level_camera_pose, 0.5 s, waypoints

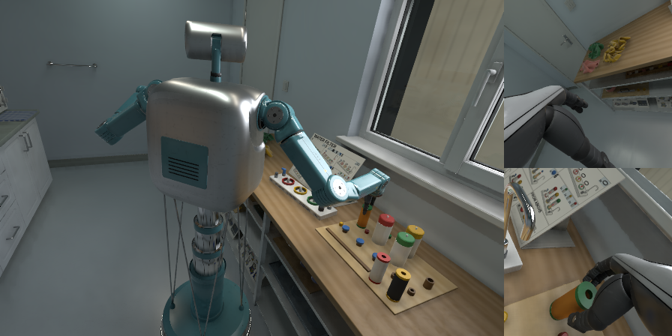R 580 634 993, 0 100 -1, 60 1 80, 54, tips 15 12 125, 24 82 126, 6 81 125. L -449 460 1407, 0 100 0, -38 0 -92, 96, tips 15 12 123, 21 -106 124, 4 -106 125. Base. Camera 741, 4 43 90, 100 -8 0
R645658498500600499560501580054t500500500i500500500m500500500 L388615602500600500462500408096t500500500i500500500m500500500 B500500500

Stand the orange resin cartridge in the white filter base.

R645660498500600499560501580049t500505500i500496500m500497500
